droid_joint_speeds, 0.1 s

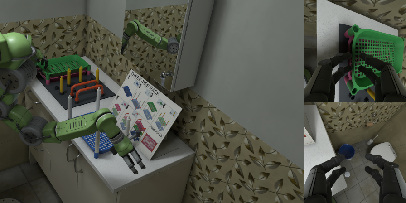R joints 58 -28 67 80 30 -98 95, 345 -616 140, 33 -52 -79, -59 -77 26, 49, tips 19 -32 146, 18 33 147, -18 32 147, -18 -33 147. L joints 21 -2 39 79 150 103 -62, 594 386 85, 50 16 -85, 86 -19 47, 19, tips 18 18 145, 18 -17 145, -18 -16 145, -18 16 145. Torso joints 748. Base. Camera -521 -1215 1142, 70 47 -54, 62 -77 14

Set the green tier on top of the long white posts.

[0.00, 0.00, 0.00, 0.00, 0.00, 0.00, 0.00, 0.61, 0.000, 0.000, 0.000, 0.000, 0.000, 0.000, 0.000, 0.000, 0.000, 0.000, 0.000, 0.000, -0.02, 0.05, -0.11, -0.07, 0.07, -0.19, 0.10, 0.88, 0.000, 0.000, 0.000, 0.000, 0.000, 0.000, 0.000, 0.000, 0.000, 0.000, -0.009, -0.008, 0.000, 0.000, 0.000, 0.00]
